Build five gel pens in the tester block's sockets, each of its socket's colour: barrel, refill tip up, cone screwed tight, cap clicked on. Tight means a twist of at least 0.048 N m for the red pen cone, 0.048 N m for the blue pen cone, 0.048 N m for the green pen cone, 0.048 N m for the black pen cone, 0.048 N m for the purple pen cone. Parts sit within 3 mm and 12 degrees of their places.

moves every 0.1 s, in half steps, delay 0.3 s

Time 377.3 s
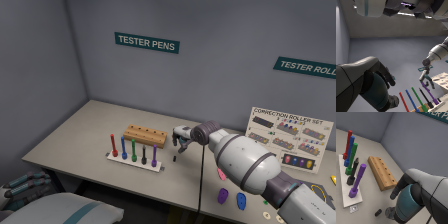C537 R529661390495600507454492588013t521535653i523581655m509554592e597593265 L396660331573526563480597483030t522467654i530417655m506416654e333647188

R500500500
R498514502
R493536503
R492558500
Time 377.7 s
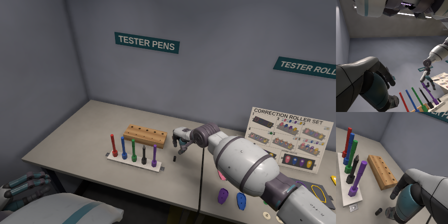C537 R529661390496600508455491589013t521535653i523581655m509554592e597593264 L396660331573526563480597483030t522467654i530417655m506416654e333647188

R494574501e495518515
R496574499
R498556500
R500534498
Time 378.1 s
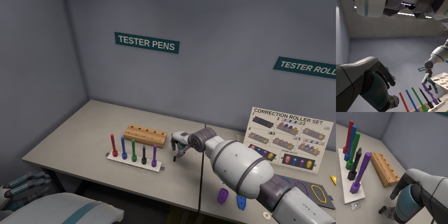C537 R527673390496600507455491589013t521535653i523581655m509554592e596596267 L396660331573526563480597483030t522467654i530417655m506416654e333647188

hold
hold
hold
hold
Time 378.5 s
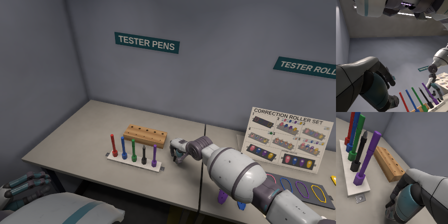C537 R527681390496600508455491589013t521535653i523581655m509554592e595599268 L396660331573526563480597483030t522467654i530417655m506416654e333647188

Rt500504500i500495500
Rt500505500i500494500
Rt500505500i501494500
Rt500505500i501494500
Rt500505500i501494500
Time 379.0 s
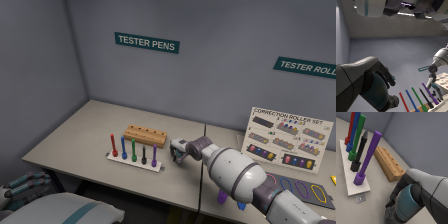C537 R527681390496600508455491589008t521538653i523578655m509554592e595599268 L396660331573526563480597483030t522467654i530417655m506416654e333647188

Rt500505500i501494500
Rt500502499i500496499
Rt501506498i501493497m500500497
R500490500t501507497i501493497m500499496
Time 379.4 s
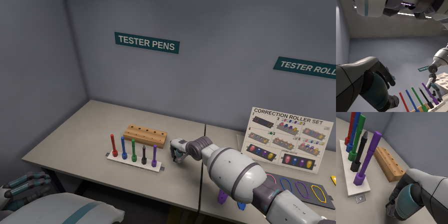C537 R527681390496600508455491589002t521541654i524573656m509554592e595599268 L396660331573526563480597483030t522467654i530417655m506416654e333647188

R500466500t501510498i501492498m500500496
R496436501500498500500t501509498m500500496
R488410498500496500500m500500496
R478396496498494500500m500500496
